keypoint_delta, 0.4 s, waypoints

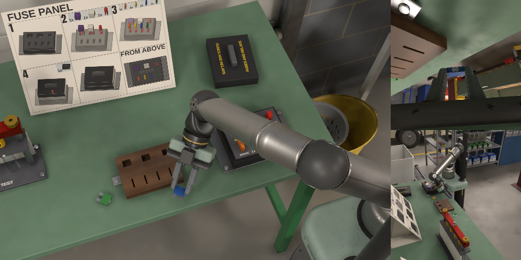R -12 1295 612, -26 74 -62, 92 -1 -39, 28. Camera 2161, 2 86 52, 100 -2 0

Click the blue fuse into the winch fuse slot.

R515445520504509514467491500
